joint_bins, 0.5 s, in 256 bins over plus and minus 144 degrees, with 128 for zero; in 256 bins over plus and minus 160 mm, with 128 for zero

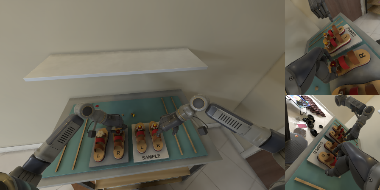R joints 51 71 -90 99 101 -71 -56, 399 -100 139, 0 0 -100, -17 99 0, 43, tips 15 7 125, 15 87 125, 7 43 74, -10 40 66, -22 39 59. L joints 64 46 -80 99 73 -78 -47, 431 160 86, 0 0 -100, -29 96 0, 11, tips 18 -29 107, 18 -64 108, 6 -45 64, -10 -42 58, -22 -41 52. Torso joints 602. Base. Camera 116 4 669, 73 4 -68, 5 -100 0

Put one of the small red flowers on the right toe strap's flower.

128 128 128 128 128 128 128 113 128 128 128 128 128 128 128 128 128 128 128 128 128 128 128 130 126 127 130 124 129 133 0 128 128 128 128 128 128 128 128 128 128 128 128 128 128 128 128 128 128 128
